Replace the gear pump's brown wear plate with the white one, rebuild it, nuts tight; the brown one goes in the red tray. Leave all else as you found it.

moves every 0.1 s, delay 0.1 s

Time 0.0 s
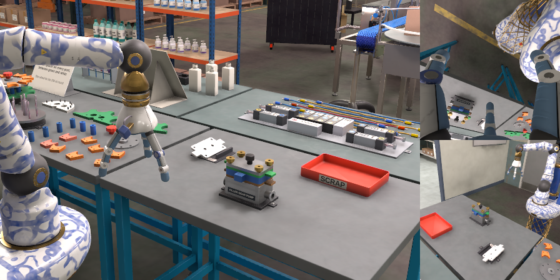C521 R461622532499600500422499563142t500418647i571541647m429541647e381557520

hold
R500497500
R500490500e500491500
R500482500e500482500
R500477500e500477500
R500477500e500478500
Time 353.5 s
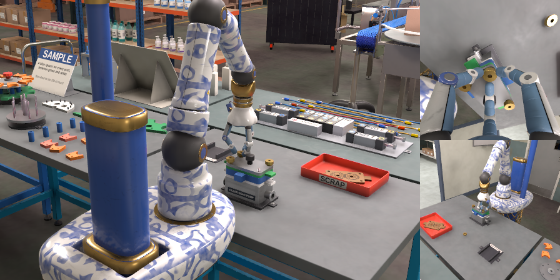C521 R528657646501600500599499512026t500479646i519509646m482510646e501545588

R500498500499441500500t500499500i501501500m499501500
R500499500500440500500t500499501i501502501
R500499500500440501500
R500500500500440500500t500499501
R500500500500440500500m499500501
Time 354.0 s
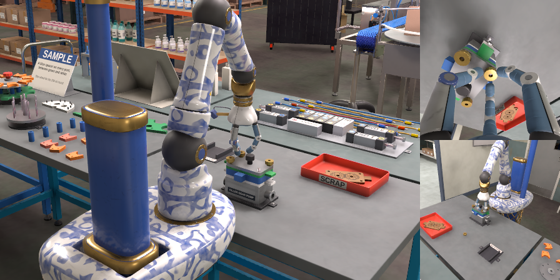C521 R528657646500600500536500593029t500478647i520511647m481511646e504545586

R500501500500440500500
R500501500500440500500
R500502500500441500500
R500502500500440500500
R500502500500440500500
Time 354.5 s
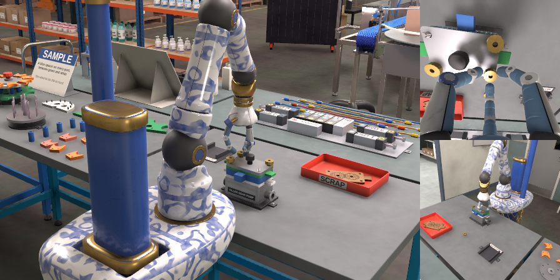C521 R528658645500600500434500575030t500477647i520511647m480511647e508545585

R500502500500440500500
R500502500500440500500
R500501500500443500500t500503500i497498500m503499500
R500501500501458500500t500506500i495497500m505497500
R500502500501474500500m505497500
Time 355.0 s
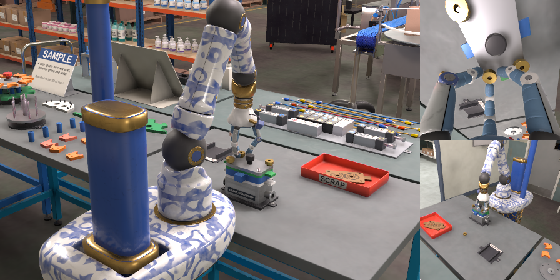C521 R528659646500600499402500480028t500478647i519511647m481511647e512546584

R500502500500488500500t500505500i495497500m505497500
R500501500500496500500t500504498i494497497m506497497
Rt500509495i488493493m513494493
Rt500513492i483490489m517491489
Rt500513493i484491490
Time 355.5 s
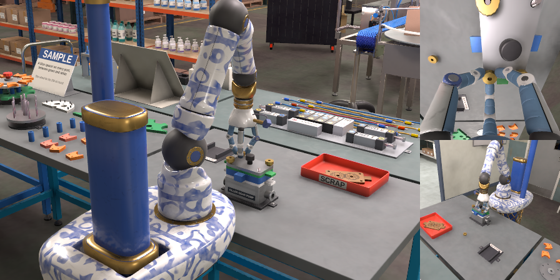C521 R528659646500600500407500464020t500482646i515509646m484509647e513546584

Rt500512494i485492491m516491491
R500499500500512500500t500518491i478488486m523487485
R500499500500534500500t500521488i474486482m527484481
R500499500500550500500i473486481
R499499500499556500500
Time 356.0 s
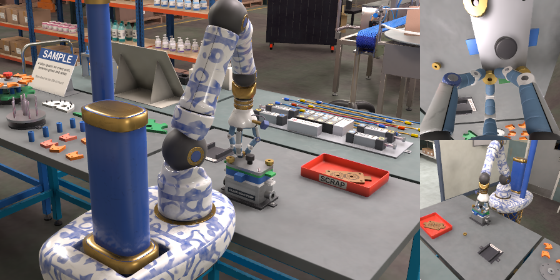C521 R528659646500600500400500495018t500484646i515507646m485510646e511546585

R500499500499557500500
R500499500500557500500
R500499500500557500500
R500499500500557500500i473487482m527482481
R501499500500557500500
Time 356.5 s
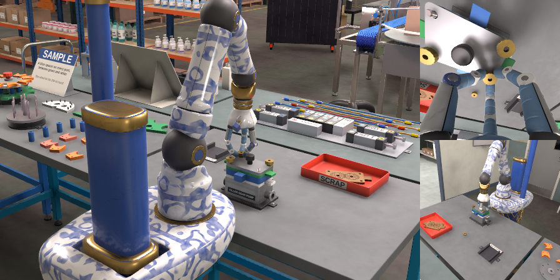C521 R528659646500600500444500583018t500484645i515507646m485510646e507545587

R501499500500556500500
R501499500500556500500
R501499499500557500500i472488481
R501499499500557500500
R502499499500556500500
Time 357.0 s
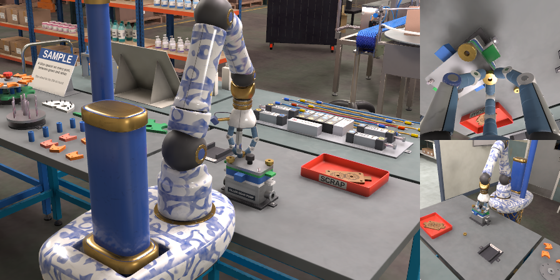C521 R527659646501600500542500591018t500484645i515507646m485510646e503545588

R502499499500555500500
R502499499500552500500
R502499498500549500500
R501499498500548500500i471489482m526482481
R501499498500548500500
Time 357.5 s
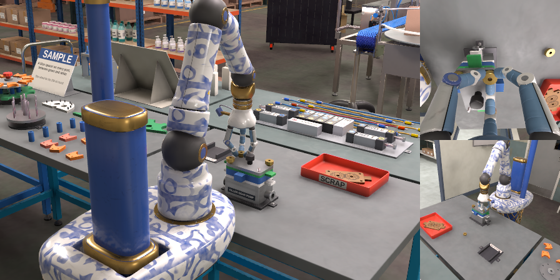C521 R527659646501600500598499518018t500483645i516507646m485509646e500545590

R501499498500548500500
R501499498500548500500e498500500
R501499498500549500500i470491481m524480481
R501499498500548500500
R501499500500548500500m519478482
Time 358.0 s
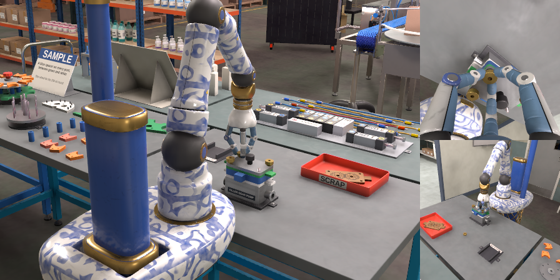C521 R528659646500600500577500437018t500482646i516507646m489511645e498545591

R501499500500542500500
R502499499500530500500i469491480m517475482
R501500500500491500500
Rt501523487i470494482m515471482
Rt501523488i474495484m518471481
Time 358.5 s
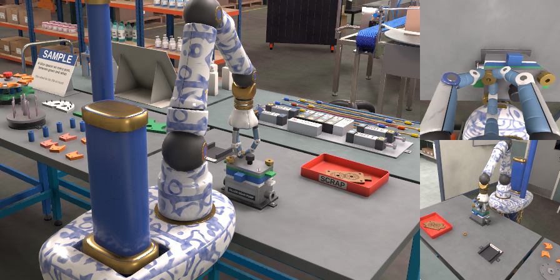C521 R528660646500600500552500414017t500482646i512506645m487513646e498545591

hold
hold
R499499500500500500500i477493485m520471480
hold
hold
Rt500524486i478494486m520470479
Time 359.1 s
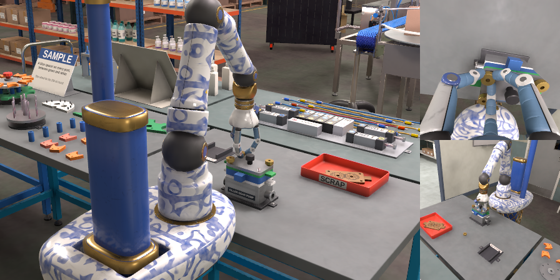C521 R529659646500600500553500415017t500482646i511507644m485512646e498546592

R500500500500500500500
hold
Rt500523488i480495488m520470479
hold
R500500500
Rt500523487i482495489m521469478
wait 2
Rt500523488i485494491m522472479
Rt500511495i492498496m513486492
Rt500499500i500501500m500500501
Ri501501500m499500500
